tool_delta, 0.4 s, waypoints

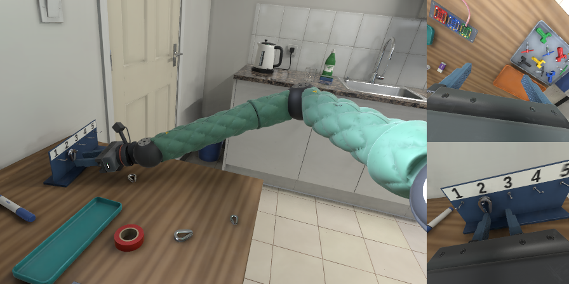R -352 426 703, -97 25 9, 8 -3 100, 34. L -262 238 34, 0 100 0, 6 0 -100, 110. Camera 467, 4 42 90, 99 -10 0

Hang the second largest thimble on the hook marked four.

R501497498 L500500500500500500500
